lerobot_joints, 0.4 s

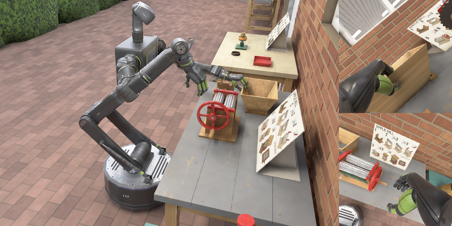R joints 92 69 -51 93 -88 104 -143, 441 -372 338, -20 28 -94, 97 -9 -24, 50, tips 15 14 124, 21 80 125, 4 80 125, -13 80 122, -28 82 109. L joints 40 42 -44 92 9 -27 44, 660 212 99, 65 -13 -75, -72 22 -66, 4, tips 16 -37 125, 21 -57 126, 4 -54 125, -12 -51 122, -28 -53 110. Torso joints 315. Base. Camera 669 -1642 925, -23 84 -49, 96 27 2
{"right_j1.pos": 91.8, "right_j2.pos": 68.9, "right_j3.pos": -50.6, "right_j4.pos": 93.1, "right_j5.pos": -88.2, "right_j6.pos": 104.1, "right_j7.pos": -142.9, "right_grip.pos": 52, "right_thumb_x.pos": 14.9, "right_thumb_y.pos": 14.3, "right_thumb_z.pos": 124.4, "right_index_x.pos": 20.7, "right_index_y.pos": 79.5, "right_index_z.pos": 125.4, "right_middle_x.pos": 4.2, "right_middle_y.pos": 79.5, "right_middle_z.pos": 125.2, "right_ring_x.pos": -12.5, "right_ring_y.pos": 79.8, "right_ring_z.pos": 122.0, "right_little_x.pos": -27.7, "right_little_y.pos": 81.7, "right_little_z.pos": 109.2, "left_j1.pos": 39.6, "left_j2.pos": 41.8, "left_j3.pos": -44.0, "left_j4.pos": 92.2, "left_j5.pos": 9.0, "left_j6.pos": -26.9, "left_j7.pos": 43.7, "left_grip.pos": 4, "left_thumb_x.pos": 15.6, "left_thumb_y.pos": -36.8, "left_thumb_z.pos": 124.7, "left_index_x.pos": 20.7, "left_index_y.pos": -57.1, "left_index_z.pos": 126.2, "left_middle_x.pos": 4.0, "left_middle_y.pos": -53.7, "left_middle_z.pos": 125.1, "left_ring_x.pos": -12.3, "left_ring_y.pos": -50.8, "left_ring_z.pos": 121.7, "left_little_x.pos": -28.0, "left_little_y.pos": -53.1, "left_little_z.pos": 109.8, "t1.pos": 314.9, "forward.pos": 0.0, "left.pos": 0.0, "turn_left.pos": 0.0}

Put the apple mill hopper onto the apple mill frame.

{"right_j1.pos": 91.8, "right_j2.pos": 69.0, "right_j3.pos": -50.6, "right_j4.pos": 93.3, "right_j5.pos": -88.1, "right_j6.pos": 104.1, "right_j7.pos": -142.8, "right_grip.pos": 53, "right_thumb_x.pos": 15.4, "right_thumb_y.pos": 13.5, "right_thumb_z.pos": 123.9, "right_index_x.pos": 20.7, "right_index_y.pos": 79.5, "right_index_z.pos": 125.4, "right_middle_x.pos": 4.0, "right_middle_y.pos": 80.2, "right_middle_z.pos": 124.5, "right_ring_x.pos": -12.5, "right_ring_y.pos": 79.9, "right_ring_z.pos": 122.0, "right_little_x.pos": -27.9, "right_little_y.pos": 81.8, "right_little_z.pos": 109.3, "left_j1.pos": 43.0, "left_j2.pos": 43.4, "left_j3.pos": -45.1, "left_j4.pos": 94.7, "left_j5.pos": 12.8, "left_j6.pos": -29.7, "left_j7.pos": 42.6, "left_grip.pos": 0, "left_thumb_x.pos": 22.2, "left_thumb_y.pos": -82.7, "left_thumb_z.pos": 97.1, "left_index_x.pos": 18.7, "left_index_y.pos": -29.1, "left_index_z.pos": 112.2, "left_middle_x.pos": 5.0, "left_middle_y.pos": -40.6, "left_middle_z.pos": 117.9, "left_ring_x.pos": -11.3, "left_ring_y.pos": -43.8, "left_ring_z.pos": 118.7, "left_little_x.pos": -27.8, "left_little_y.pos": -51.1, "left_little_z.pos": 108.7, "t1.pos": 314.9, "forward.pos": 0.0, "left.pos": 0.1, "turn_left.pos": 0.0}
